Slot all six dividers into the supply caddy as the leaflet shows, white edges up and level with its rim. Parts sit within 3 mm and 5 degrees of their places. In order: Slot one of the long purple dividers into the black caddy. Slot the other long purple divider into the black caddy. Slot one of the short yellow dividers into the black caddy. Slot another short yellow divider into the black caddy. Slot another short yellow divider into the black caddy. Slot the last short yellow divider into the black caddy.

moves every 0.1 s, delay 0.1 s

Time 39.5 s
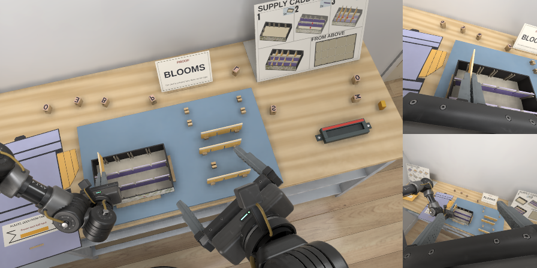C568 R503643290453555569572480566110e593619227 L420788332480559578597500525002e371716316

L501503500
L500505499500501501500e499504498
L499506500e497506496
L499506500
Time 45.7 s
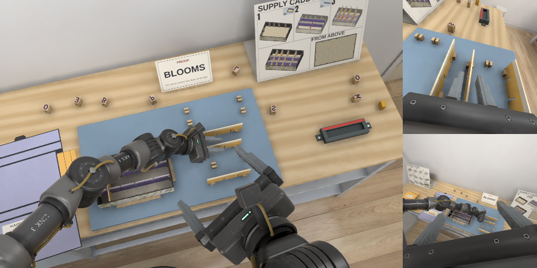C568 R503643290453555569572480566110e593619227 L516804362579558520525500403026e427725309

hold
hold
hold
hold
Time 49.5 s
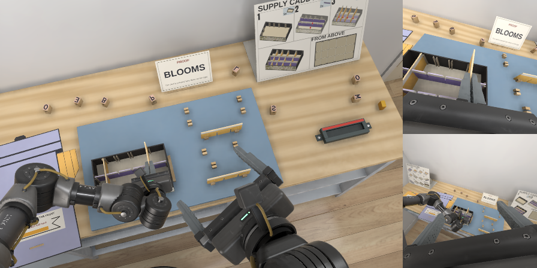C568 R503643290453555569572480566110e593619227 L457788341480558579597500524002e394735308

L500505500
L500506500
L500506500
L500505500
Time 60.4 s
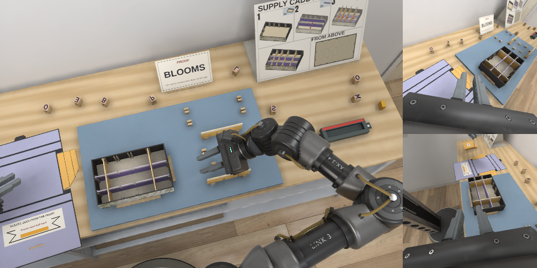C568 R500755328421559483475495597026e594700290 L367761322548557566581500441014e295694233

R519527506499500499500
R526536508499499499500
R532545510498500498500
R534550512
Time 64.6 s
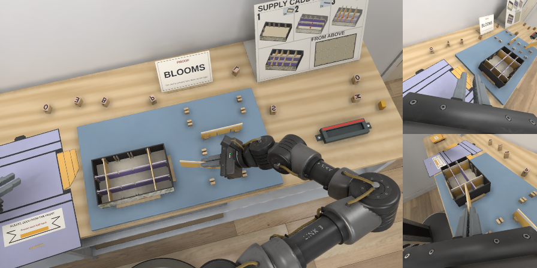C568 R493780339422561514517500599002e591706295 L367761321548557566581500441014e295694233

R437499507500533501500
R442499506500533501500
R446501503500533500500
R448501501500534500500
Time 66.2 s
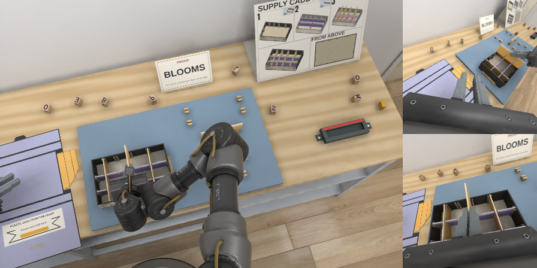C568 R442787337481561577597499524002e514734335 L367762321548557566581500441014e295694233

hold
hold
hold
hold
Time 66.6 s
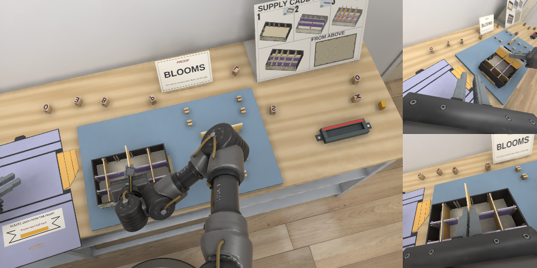C568 R442788337481561577597499524002e514734335 L367762321548557566581500441014e295694233

hold
R501500499
hold
hold
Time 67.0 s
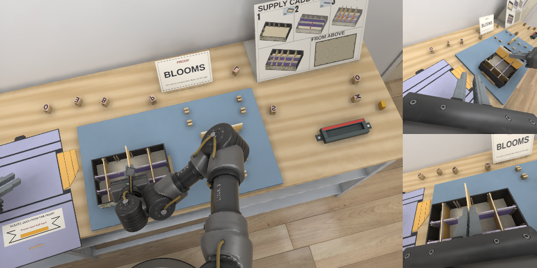C568 R442788337481561577597500524002e514734335 L367761322548557566581500441014e295694233

L500500500
hold
R501501500
R501503500
R500505500500501501500
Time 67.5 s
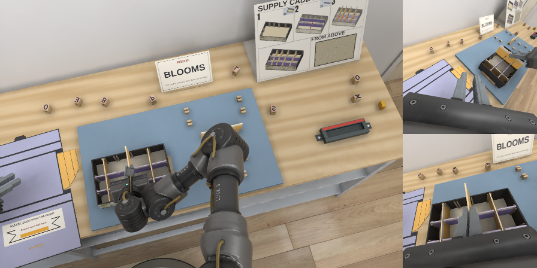C568 R442788337481561577597500524002e514734335 L367761322548557566581500441014e295694233

R500506499
R500506500
R500505500
R501506500
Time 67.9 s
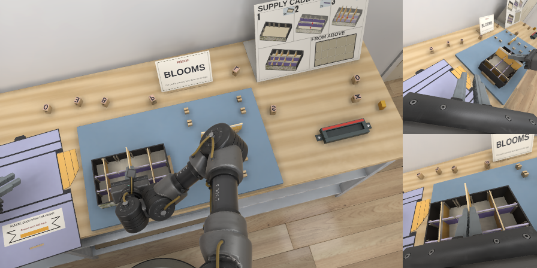C568 R442791337481561577597500523002e514734335 L367762322548557566581500441014e295694233

R501506500
R500505500
R500503500
hold
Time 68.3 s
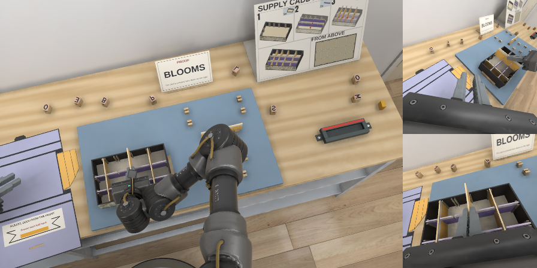C568 R442793337481561577597500523002e513735335 L367762322548557566581500441014e295694233

hold
hold
R500508500
R500516499500499500500
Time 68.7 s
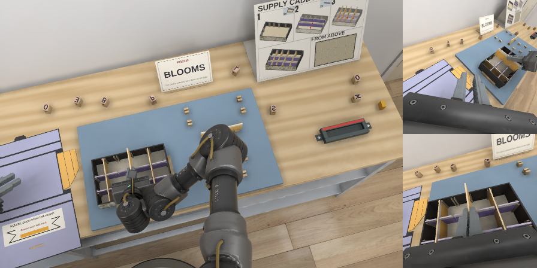C568 R442794337481561577597500523002e513735335 L367761322548557566581500441014e295694233

R500520499
R500519500
R500516499500500499500
R500510500
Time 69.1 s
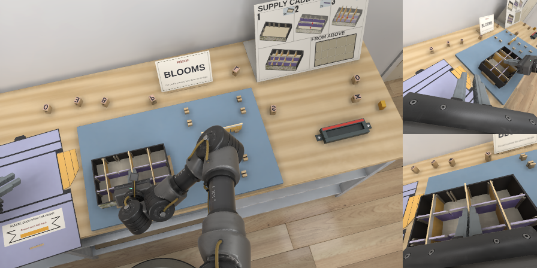C568 R442802337481561577597500524002e510737334 L367762322548557566581500441014e295694233

R500506500
R500503500500500500512
hold
hold
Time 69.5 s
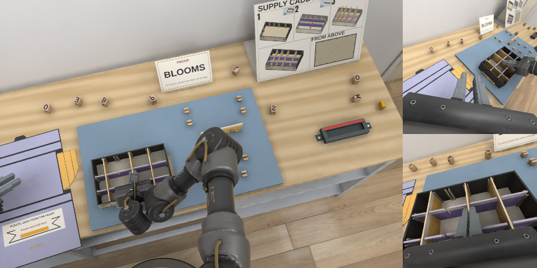C568 R442804337481561577597499524012e510737334 L367761321548557566581500441014e295694233

hold
hold
hold
hold
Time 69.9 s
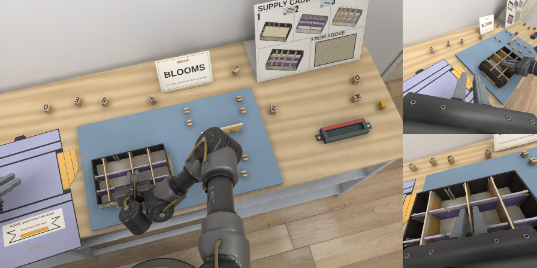C568 R442804337481561577597499524014e510737334 L367762322548557566581500441014e295694233

R500488500e501494503
R501476500500499500500
R503466504500497500500
R505464509500495500512
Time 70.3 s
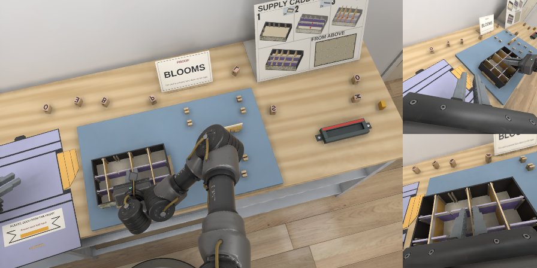C568 R442795338480561577597499526014e513734335 L367762322548557566581500441014e295694233

R510474519500488501500
R515487528501482501500
R517494529501480501500e576503479
R518497527501481501500e574510471
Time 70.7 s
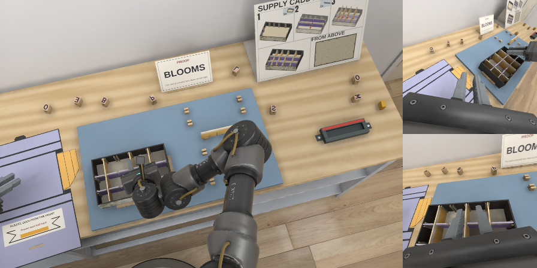C568 R447788347463560571589500546026e537731332 L367762322549557566581500441014e295694233

R518499521501485500500e552497480
R512498515500488500500
R510499512500489500500
R512499513500488500500
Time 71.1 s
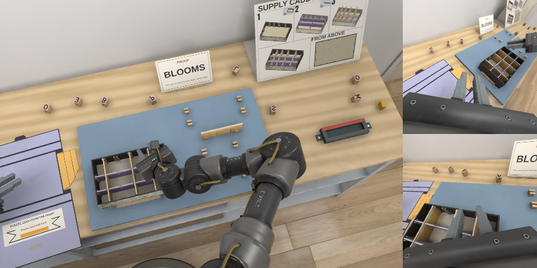C568 R453787354450560563578500562026e553727326 L367761322548557566581500441014e295694233

R520499517500484501500
R528498521500479501500
R537499523500474501500
R545498524500470501500
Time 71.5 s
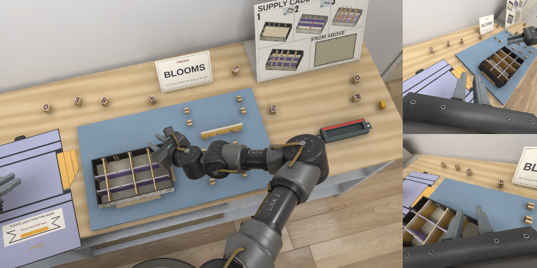C568 R464787362434559546557500582026e567718320 L367761322548557566581500441014e295694233

R551498521500469501500
R555497519500469500500
R557498516500471500500
R558498515500473501500e495487507
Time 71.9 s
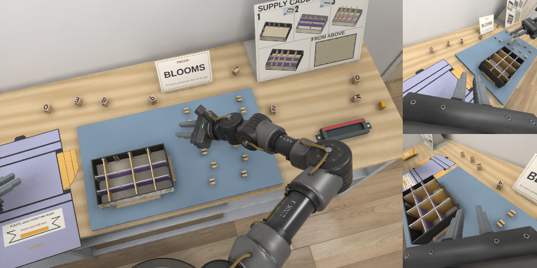C568 R486786370420558514517500598026e574711315 L367761321548557566581500441014e295694233

R559498514500474501500
R556498513500476501500
R548505510499480500500
R537513508499485500500
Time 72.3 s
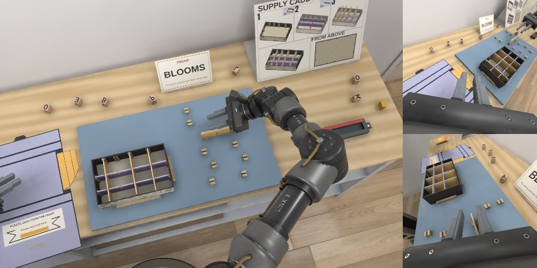C568 R509786375419557487484500599026e566708322 L367761322548557566581500441014e295694233

R522520505500490500500
R510524502500495499500
R502518500
R500508499
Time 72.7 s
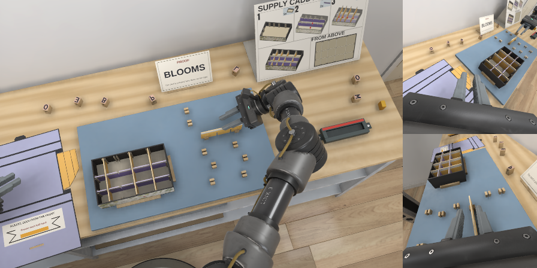C568 R516794376420557479475500597026e558715327 L367762322548557566581500441014e295694233

R499502499
hold
hold
hold
R500500501
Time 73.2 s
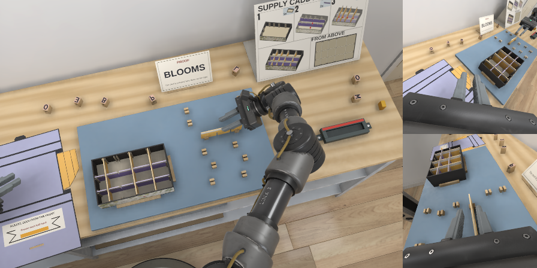C568 R515794376420557480475500597026e558715327 L367762322548557566581500441014e295694233

hold
hold
R500511500
R499521500
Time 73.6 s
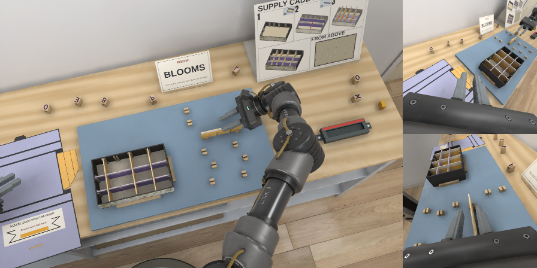C568 R515795376420557480475500597026e557716327 L367761321548557566581500441014e295694233

R499525500
R499521501
R500513500
R500504500501500500500
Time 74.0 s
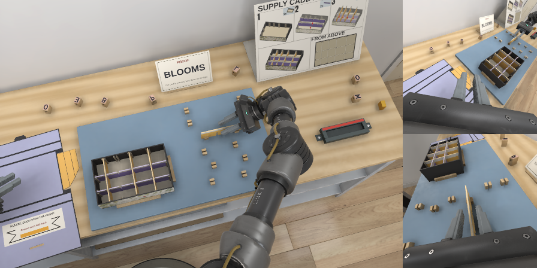C568 R515804377420557479475501597026e552724328 L367762322548557566581500441014e295694233

hold
R500499499500500500474
R500500500
hold
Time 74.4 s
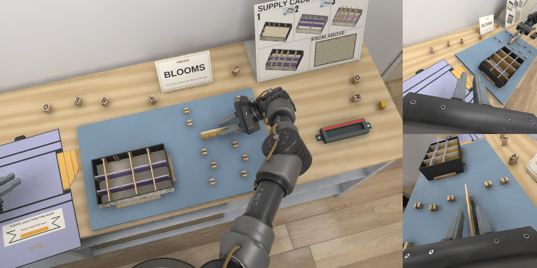C568 R515804377420557480475500597025e552724328 L367761322548557566581500441014e295694233

hold
hold
hold
hold
hold
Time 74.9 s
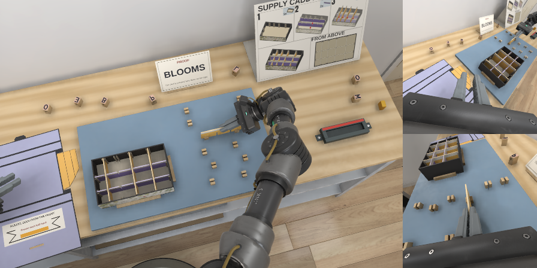C568 R515804377420557480475500597002e552725328 L367761322548557566581500441014e295694233

R500488500
R500474500
R501458500
R498449499501501500500
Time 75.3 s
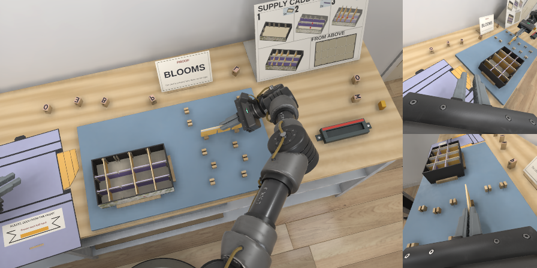C568 R515794377420557480475500597002e557715327 L367762322548557566581500441014e295694233

R491453497500504500500
R480463494500507501500
R466481490499513501500
R454493487500518500500
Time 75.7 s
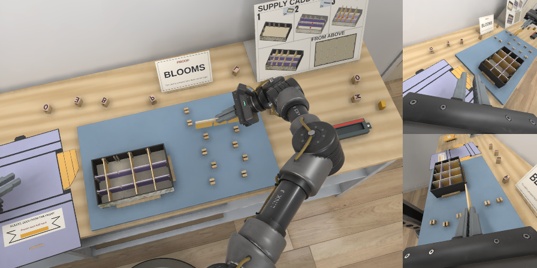C568 R507780374419557489486500599002e569704321 L367762322549557566581500441014e295694233

R446498484500522500500
R442498483501525500500
R441499482500527501500e508508491
R442499481500528501500
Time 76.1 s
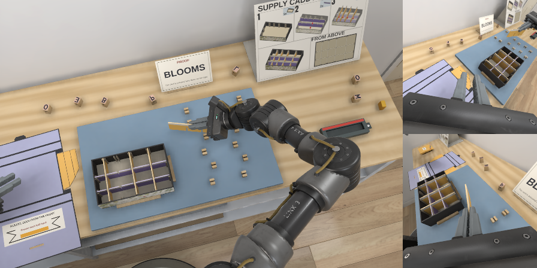C568 R484779368420558516520499598002e576707314 L367761321548557566581500441014e295694233

R442500479500529501500
R445500477500529501500
R448500475500529501500
R452500475500528500500e451525531
